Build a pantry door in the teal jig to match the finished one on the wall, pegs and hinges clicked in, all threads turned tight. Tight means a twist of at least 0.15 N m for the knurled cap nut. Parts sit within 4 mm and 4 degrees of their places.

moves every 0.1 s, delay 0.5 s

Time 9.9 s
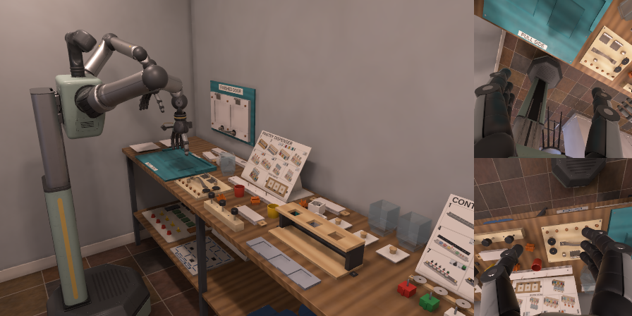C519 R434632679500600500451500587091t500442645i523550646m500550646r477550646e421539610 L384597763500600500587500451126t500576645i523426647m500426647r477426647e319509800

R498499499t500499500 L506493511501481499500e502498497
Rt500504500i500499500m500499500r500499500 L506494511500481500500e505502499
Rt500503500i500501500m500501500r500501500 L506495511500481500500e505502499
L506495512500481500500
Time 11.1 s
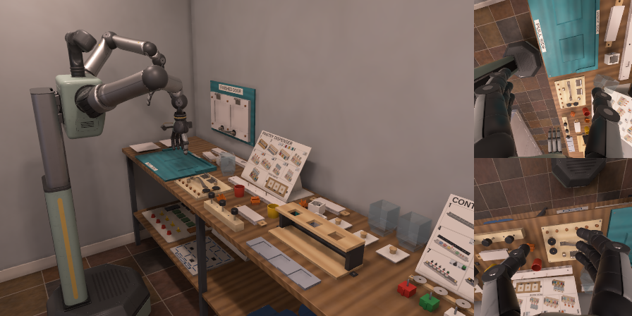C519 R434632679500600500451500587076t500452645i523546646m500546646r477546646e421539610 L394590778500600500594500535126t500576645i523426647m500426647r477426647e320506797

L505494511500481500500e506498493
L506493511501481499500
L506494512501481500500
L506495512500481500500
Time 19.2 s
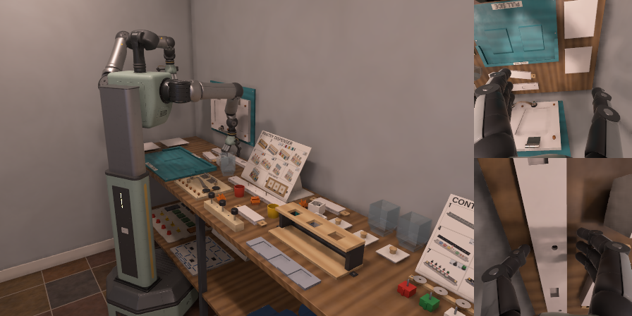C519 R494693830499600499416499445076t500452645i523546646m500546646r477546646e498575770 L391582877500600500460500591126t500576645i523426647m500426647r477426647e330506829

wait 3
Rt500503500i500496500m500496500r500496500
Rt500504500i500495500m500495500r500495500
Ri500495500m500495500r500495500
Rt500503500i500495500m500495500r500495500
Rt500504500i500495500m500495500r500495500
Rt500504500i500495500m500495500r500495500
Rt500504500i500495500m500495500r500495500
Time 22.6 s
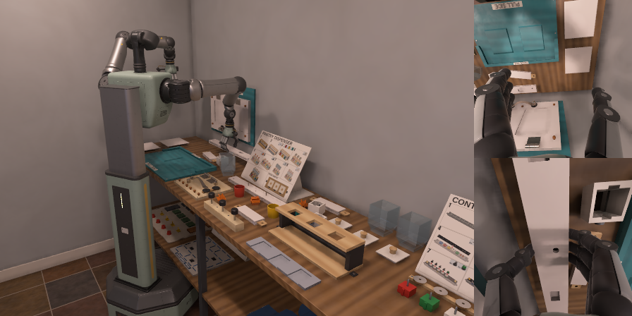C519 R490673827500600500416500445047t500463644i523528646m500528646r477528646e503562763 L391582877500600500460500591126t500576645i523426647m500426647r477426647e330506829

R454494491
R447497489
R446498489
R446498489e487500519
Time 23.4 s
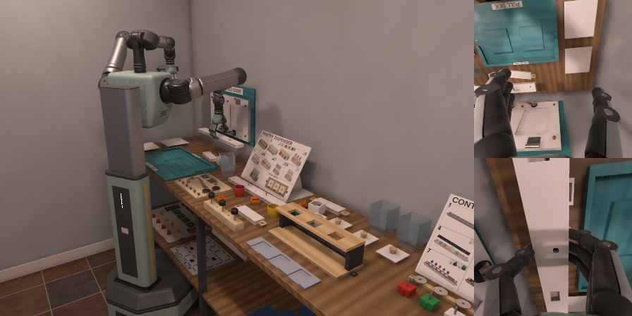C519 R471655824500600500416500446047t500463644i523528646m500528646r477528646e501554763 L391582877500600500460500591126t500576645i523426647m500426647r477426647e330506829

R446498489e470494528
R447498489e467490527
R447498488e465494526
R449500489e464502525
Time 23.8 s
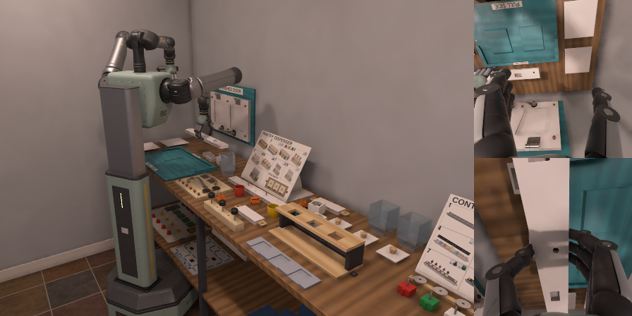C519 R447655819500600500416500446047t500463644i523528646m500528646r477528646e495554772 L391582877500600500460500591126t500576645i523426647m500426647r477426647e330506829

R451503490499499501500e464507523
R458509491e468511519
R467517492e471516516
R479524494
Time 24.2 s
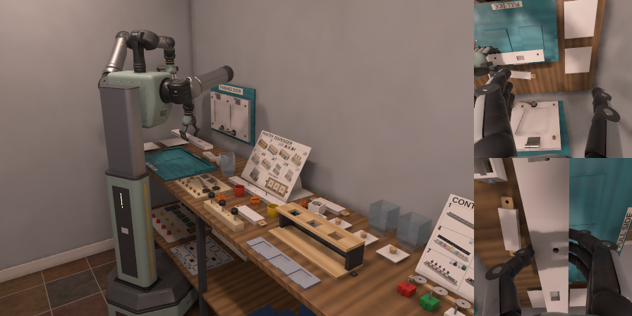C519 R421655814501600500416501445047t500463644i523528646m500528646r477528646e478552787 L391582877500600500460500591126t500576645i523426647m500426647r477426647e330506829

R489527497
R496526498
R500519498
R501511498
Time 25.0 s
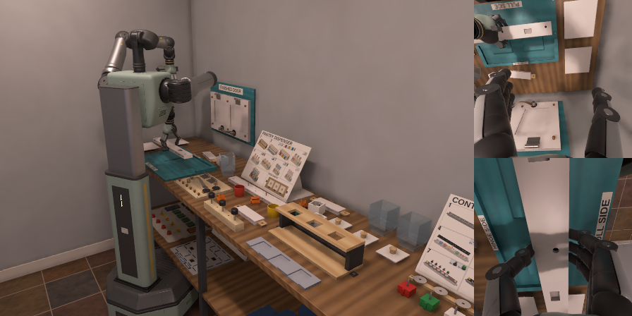C519 R396671810500600499417500444047t500463644i523528646m500528646r477528646e459565798 L391582877500600500460500591126t500576645i523426647m500426647r477426647e330505829

hold
R501499499
hold
hold
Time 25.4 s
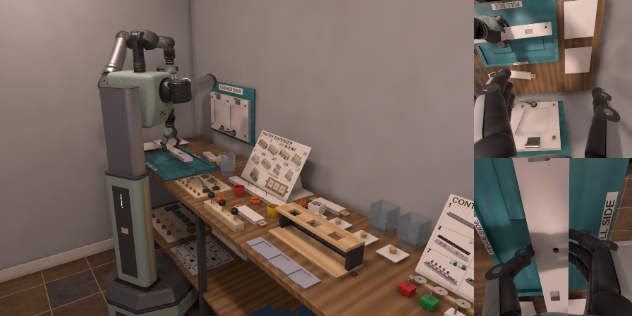C519 R396673810500600499417500444047t500463644i523528646m500528646r477528646e459566798 L391582877500600500460500591126t500576645i523426647m500426647r477426647e330505829

hold
R500510500
R499521501501501500500
R499526501
R499525502501501500500
R499522501e492512502
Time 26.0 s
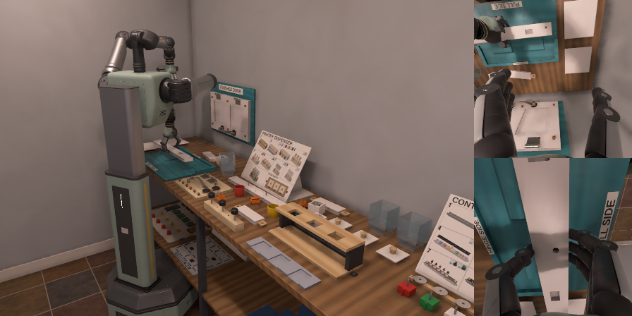C519 R396673810500600500417500444047t500463644i523528646m500528646r477528646e460566798 L391582877500600500460500591126t500576645i523426647m500426647r477426647e330505829

R502518501e495509501
R506510503e501507499
R509504504500500500500
R512500506
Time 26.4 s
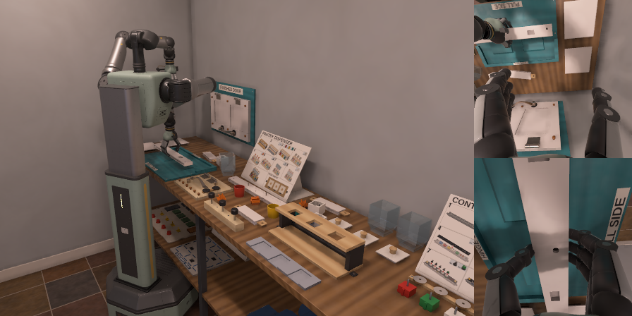C519 R396681811500600500417500445047t500463644i523528646m500528646r477528646e458571799 L391582877500600500460500591126t500576645i523426647m500426647r477426647e330505829

R513498507
R512498507
R512498507
R514498508
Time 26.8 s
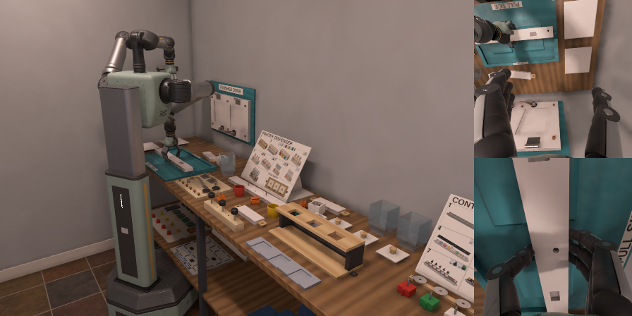C519 R397689812500600500416500445047t500463644i523528646m500528646r477528646e457576799 L391582877500600500460500591126t500576645i523426647m500426647r477426647e330506829

R516499509
R518499511
R520499512
R521498513
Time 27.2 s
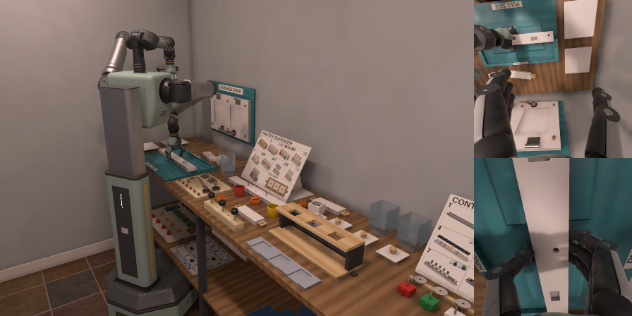C519 R403689816500600500416500445047t500463644i523528646m500528646r477528646e461575798 L391582877500600500460500591126t500576645i523426647m500426647r477426647e330506829

R520498512
R517499510
R513500507
R507500504
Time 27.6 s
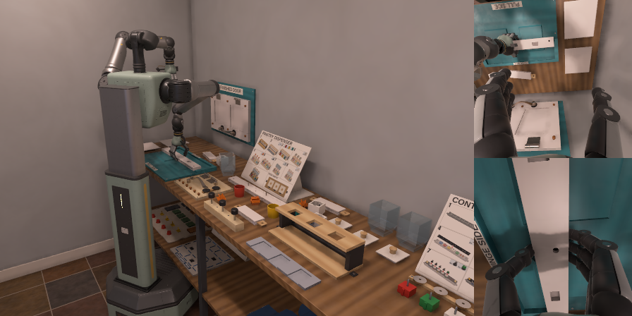C519 R410690820500600500416500445047t500463644i523528646m500528646r477529646e465574796 L391582877500600500460500591126t500576645i523426647m500426647r477426647e330506829

hold
hold
R500500499t500537487i500478494m500478494r500478494
Rt500513498i500492499m500492499r500492499
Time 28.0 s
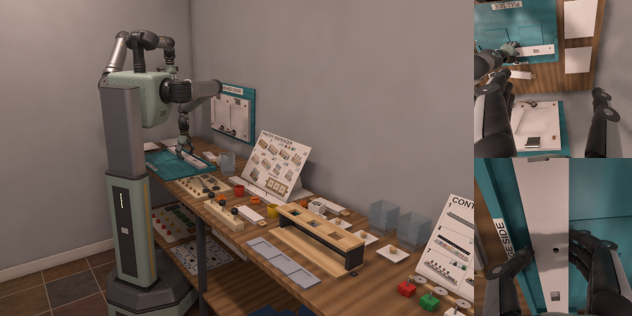C519 R417690825500600500416500445047t500463644i523528646m500528646r477528646e468573794 L391582877500600500460500591126t500576645i523426647m500426647r477426647e330506829

Rt500499500i500500501m500501500r500500501
Ri500501500r500501500
R500500499m500501500
Rt500501500i500501500r500501500
Rt500498500i500503500m500503500r500503500
Rt500494500i500509500m500509500r500509500
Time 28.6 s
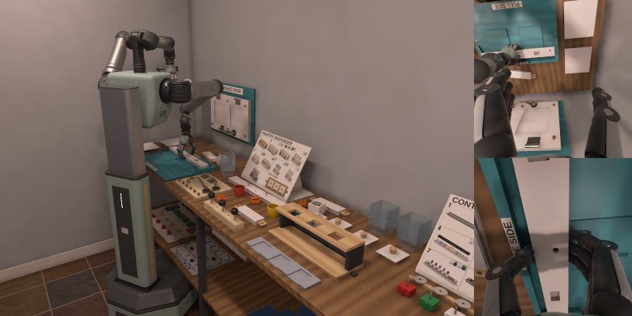C519 R419690826500600500416500445048t500463644i523529646m500529646r477529646e469573794 L391582877500600500460500591126t500576645i523426647m500426647r477426647e330506829

Rt500490500i500515499m500515499r500514499
Rt500488500i500514500m500514500r500514500
Rt500493500i500509500m500509500r500509500
Rt500498500
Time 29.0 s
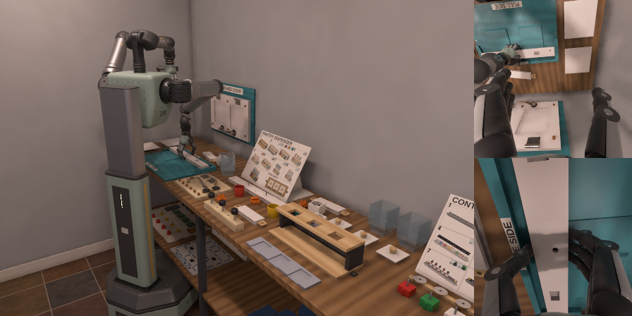C519 R419690827500600500416500445052t500460644i523530647m500530647r477531647e469573794 L391582877500600500460500591126t500576645i523426647m500426647r477426647e330506829

Rt500498500
hold
hold
R503498500502500497500e496495502
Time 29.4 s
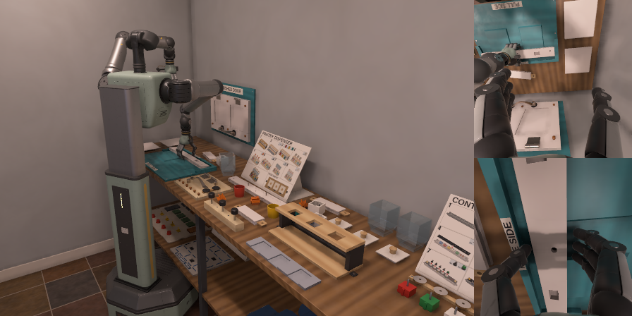C519 R419690826500600500416500445075t500452645i523544647m500544646r477544647e469573794 L391582877500600500460500591126t500576645i523426647m500426647r477426647e330506829

R505496502504500494500t500497501
R507496504505500493500
R509497504505500494500
R508497504503500495500t500501500
R508498504502500497500
R508499504
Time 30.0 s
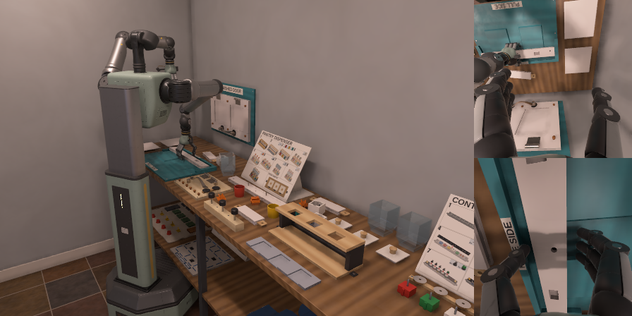C519 R420689827503600502416504445075t500453645i523546647m500546647r477546647e467572795 L391582877500600500460500591126t500576645i523426647m500426647r477426647e330505829

R509499504t500502500
R509499505i500499500m500499500
R509499505r500498500
hold
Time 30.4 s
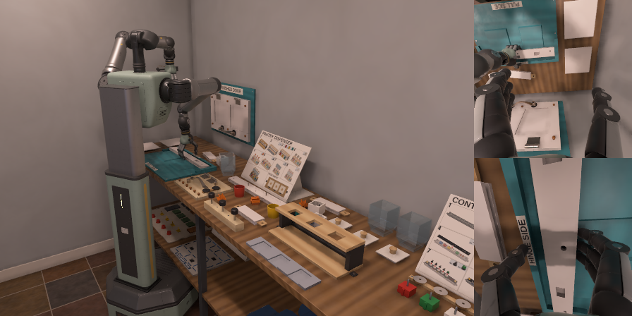C519 R423688829511599507417513446080t500449645i523547647m500547647r477547647e466571796 L391582877500600500460500591126t500576645i523426647m500426647r477426647e330505829

R502499500 L500499498
Ri500498500m500498500
hold
R500499499
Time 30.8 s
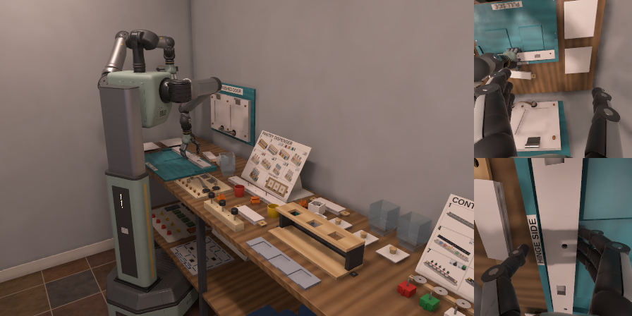C519 R427688831512599508417514446078t500451645i523547647m500547646r477547647e467570795 L391582877500600500460500591126t500576645i523426647m500426647r477426647e330505829

R497496496
R494491494i500497500m500497501r500497500
R494479494i500499500m500499500r500499500
R496467496
R498462497i500501500m500501500r500501500e503473497
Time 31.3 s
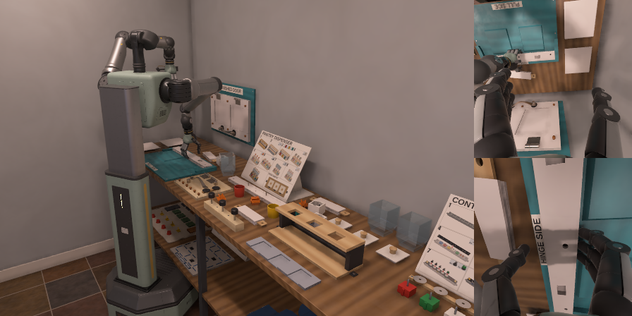C519 R427688832512599508417514446078t500452645i523547647m500547646r477547647e467570795 L391582877500600500460500591126t500576645i523426647m500426647r477426647e330505829

R500463497
R507470497499498500500
R517477496498496501500
R531479494498493503500
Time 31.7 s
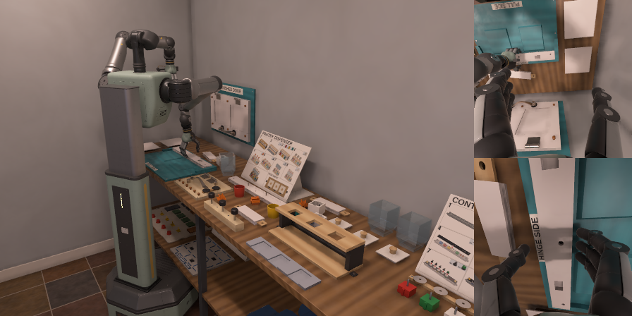C519 R426682830512599509417515446076t500452645i523545647m500545647r477545647e468565794 L391582877500600500460500591126t500576645i523426647m500426647r477426647e330505829

R542479492498490504500
R547478490497489504500
R546477490496490503500e530481468
R545476491496490503500e525481469
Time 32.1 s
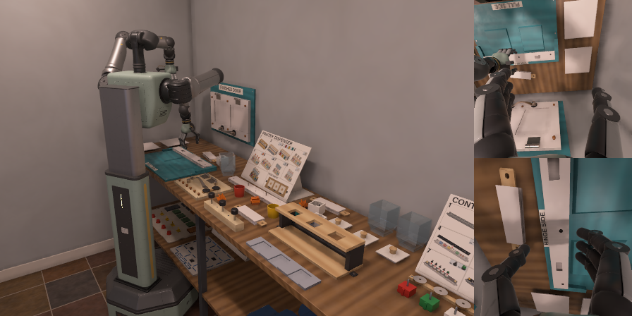C519 R426669830512599508418514445077t500452645i523546647m500546647r477546647e471556793 L391582877500600500460500591126t500576645i523426647m500426647r477426647e330506829

R544477492497490503500e522485470
R538481493497491502500
R530484494497493502500
R516491496498496501500
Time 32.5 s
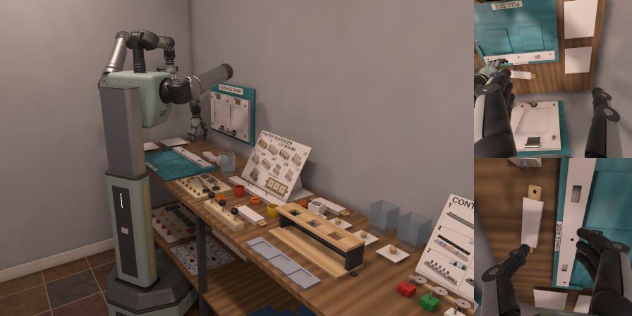C519 R445659826505600505426507433077t500452645i523546647m500546647r477546647e488547777 L391582877500600500460500591126t500576645i523426647m500426647r477426647e330506829

hold
R500499500
R499499500
hold
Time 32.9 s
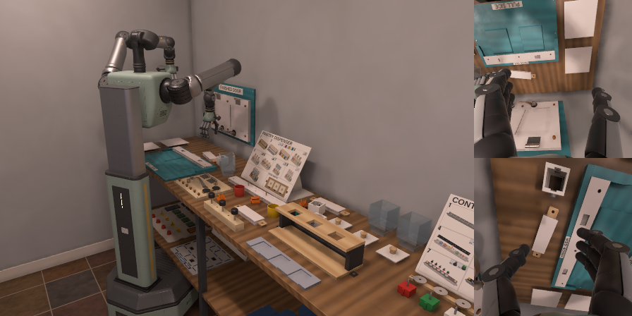C519 R461650824501600501436502424077t500452645i523546647m500546647r477546647e495542767 L391582877500600500460500591126t500576645i523426647m500426647r477426647e330505829

B495498499
B486493497
B476488494
B467484492
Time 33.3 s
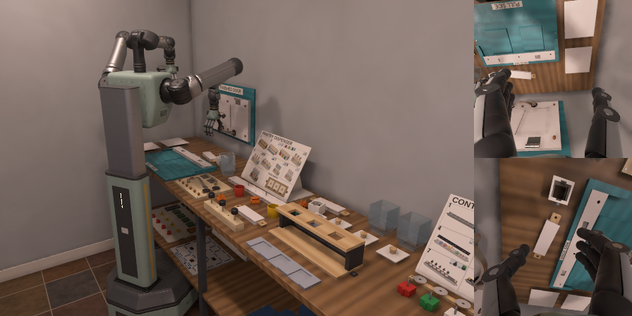C519 R466648823500600500438500421077t500452645i523546647m500546647r477546647e497541765 L391582877500600500460500591126t500576645i523426647m500426647r477426647e330506829

B459480490
B452476489
B447473487
B443472486
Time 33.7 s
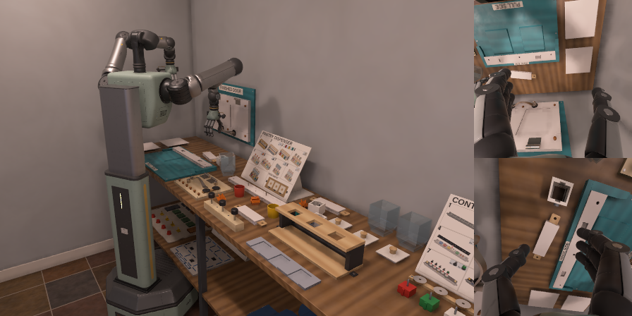C519 R466649821500600499438499422077t500452645i523546647m500546647r477546647e497541761 L392583876500600499460501592126t500576645i523426647m500426647r477426647e330505826

B441472486
B440471485
B442471485
B444473486
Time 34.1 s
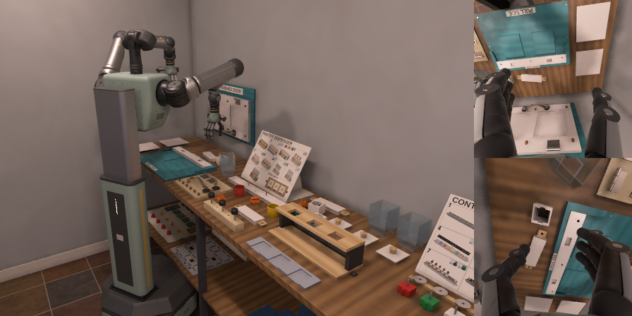C519 R469648798500600500436500423077t500452645i523546647m500546647r477546647e498541738 L396582854500600500463500593126t500576645i523426647m500426647r477426647e332505808

B447475488
B454477489
B462481491
B470485493
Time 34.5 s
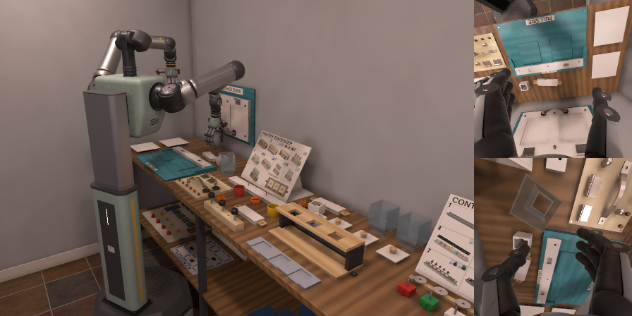C519 R472648761500600500432500427077t500452645i523546647m500546647r477546647e498541696 L402582821500600500467500594126t500576645i523426647m500426647r477426647e337505775

B478489495
B488494497
B496496499
B496490500
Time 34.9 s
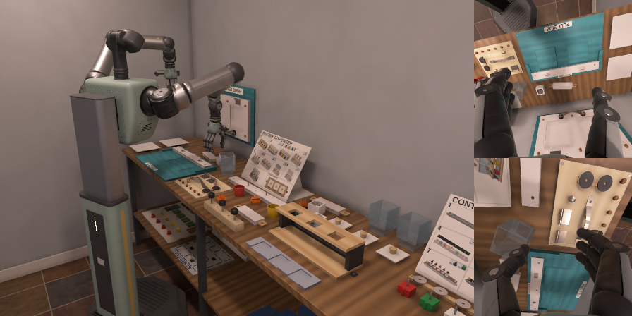C519 R473648735500600500430500429077t500452645i523546647m500546647r477546647e497541674 L405582797500600500470500595126t500576645i523426647m500426647r477426647e339506757

B491478500
B485466501
B480455501
B477447501
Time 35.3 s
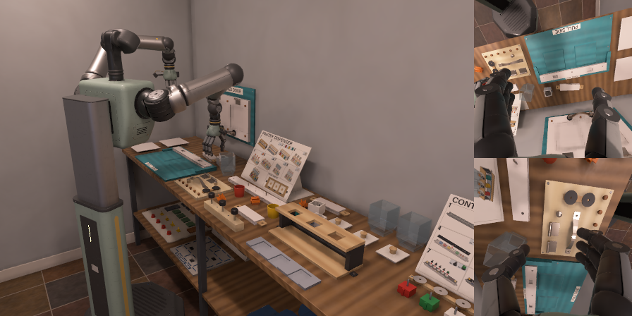C519 R473648722500600500429500430077t500452645i523546647m500546647r477546647e496541661 L406582785500600500472500596126t500576645i523426647m500426647r477426647e340506746

B475443501
B475443501
B476446501
B478450501
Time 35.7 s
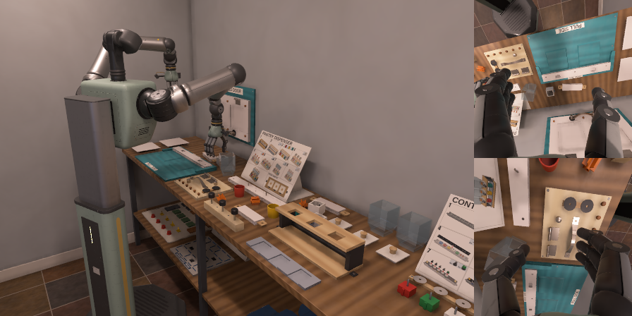C519 R477648717500600499429499430077t500452645i523546647m500546647r477546647e501541653 L410583781501600499472501596126t500576645i523426647m500426647r477426647e344505739

B481457501
B485465501
B490477500
B495488500
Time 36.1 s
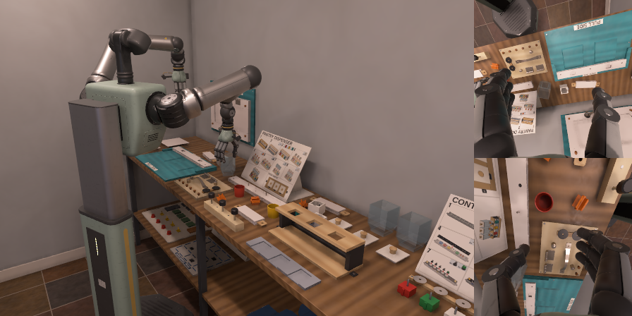C519 R494648690500600500429500430077t500452645i523546647m500546647r477546647e519541626 L427582753500600500472500596126t500576645i523426647m500426647r477426647e362506711

B500494499
B505489497
B509479494
B513467492
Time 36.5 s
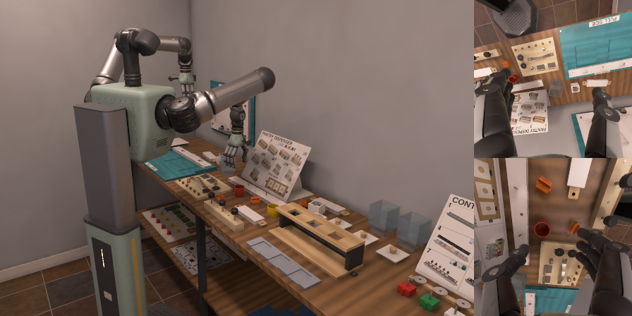C519 R505648674500600500429500430077t500452645i523546647m500546647r477546647e528541613 L437582737500600500471500596126t500576645i523426647m500426647r477426647e371506697

B515458489
B518449487
B520444486
B522440485
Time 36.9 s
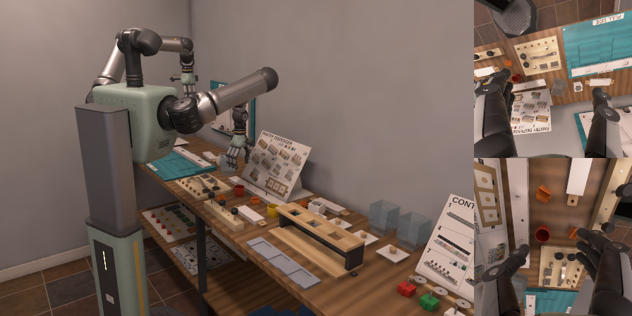C519 R507648673501600499429500430077t500452645i523546647m500546647r477546647e534541610 L440582737501600499472501596126t500576645i523426647m500426647r477426647e377506696

B522438484
B522438484
B522440485
B520445486
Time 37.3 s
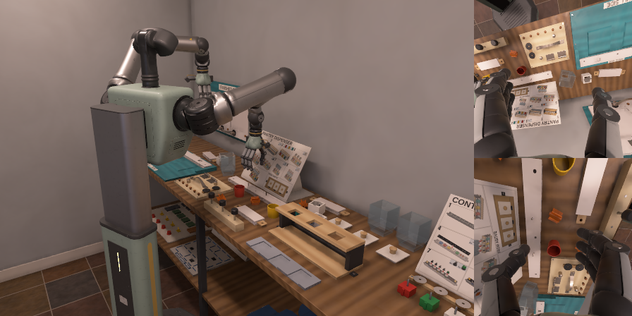C519 R532648663500600500426500433077t500452645i523546647m500546647r477546647e556541599 L467582729500600500475500597126t500576645i523426647m500426647r477426647e403506691

B519449486
B516457488
B513464490
B509474494
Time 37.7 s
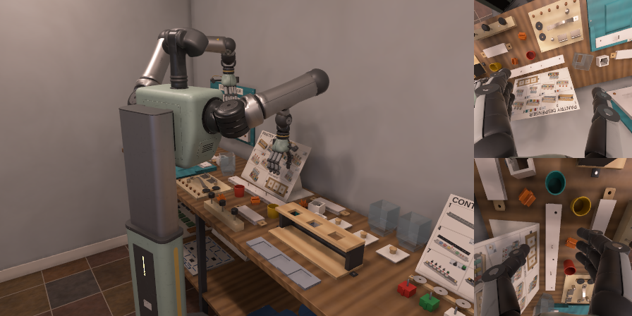C519 R559648652500600499423500436077t500452645i523546647m500546647r477546647e577541588 L497582721500600500479500598126t500576645i523426647m500426647r477426647e427506686

B505486497
hold
hold
hold
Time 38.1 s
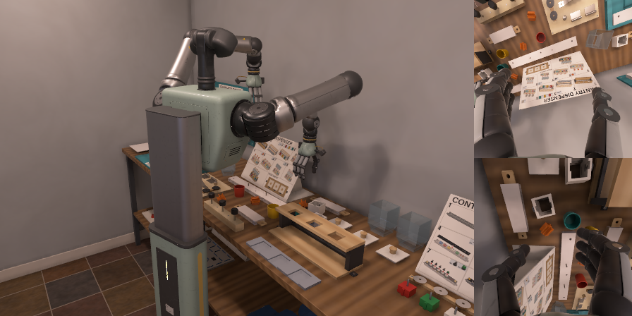C519 R585648639499600500421499439077t500452645i523546647m500546647r477546647e600541576 L526582710500600500483500599126t500576645i523426647m500426647r477426647e454505679

hold
hold
hold
hold
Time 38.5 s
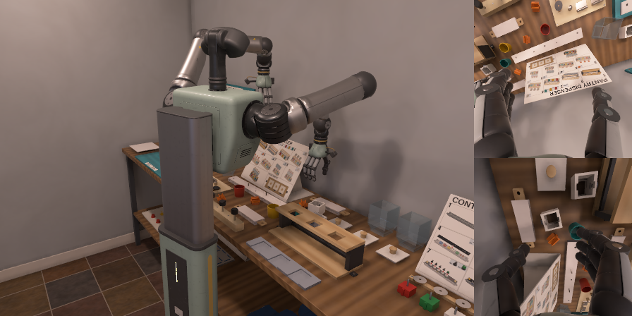C519 R593648635499600500420499440077t500452645i523546647m500546647r477546647e608541571 L535582706500600500484500599126t500576645i523426647m500426647r477426647e462505676

R498499499
hold
hold
R510502500
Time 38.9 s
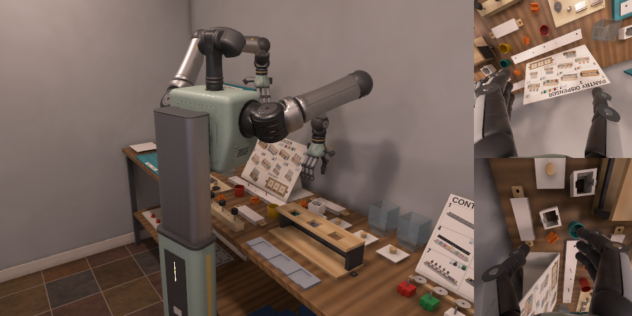C519 R592648636500600500420500440077t500452645i523546647m500546647r477546647e607541571 L534582707500600500484500599126t500576645i523426647m500426647r477426647e463506676

R522505500
R531508500e506515496
R537510500e507518496
R540511499
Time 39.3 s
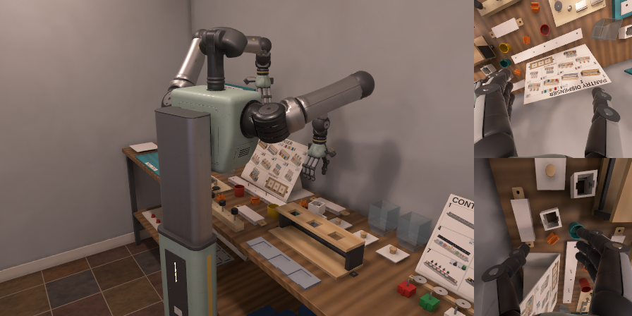C519 R592648635500600500420500440077t500452645i523546647m500546647r477546647e607541571 L534582707500600500484500599126t500576645i523426647m500426647r477426647e463505676

R538509500e503513501
R530507500501500499500e503516501
R522505500e502513502
R512502500
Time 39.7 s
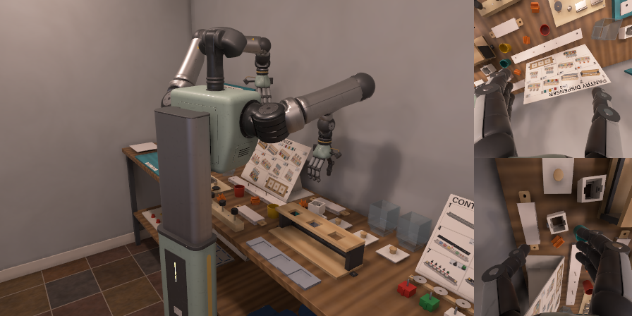C519 R601650636500600500420500440077t500452645i523546647m500546647r477546647e609544570 L534582707500600500484500599126t500576645i523426647m500426647r477426647e463506676

hold
hold
hold
hold
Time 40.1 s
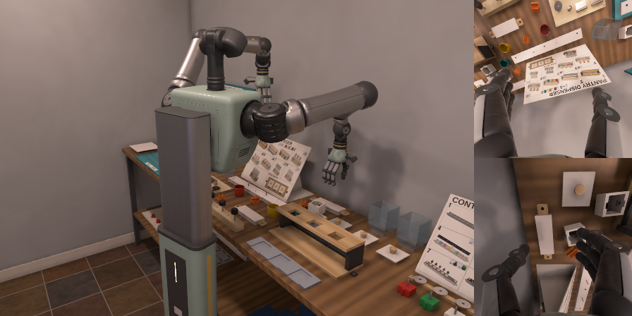C519 R617655636500600500420499440077t500452645i523546647m500546647r477546647e611550569 L534582707500600500484500599126t500576645i523426647m500426647r477426647e463506676

hold
hold
R498500500
hold
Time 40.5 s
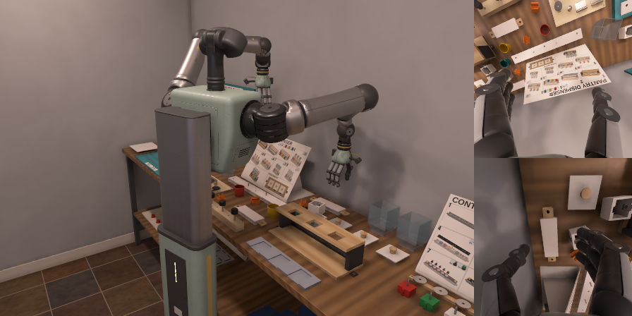C519 R620656636500600500420500440077t500452645i523546647m500546647r477546647e611552569 L534582707500600500484500599126t500576645i523426647m500426647r477426647e463506676

hold
hold
R499510502500501500500
R499523505
R499532508
